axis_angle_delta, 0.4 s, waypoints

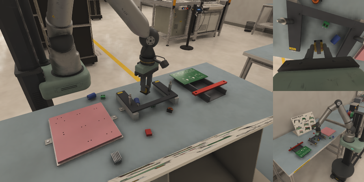R 317 -342 58, 0 0 -100, -95 -32 0, 31. Base. Camera -47 -851 460, 43 70 -56, 86 -51 2

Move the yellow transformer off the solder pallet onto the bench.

position: 0.0 0.0 2.0; rotation: 0.94 -0.30 0.16 0.1; gripper: 2.5
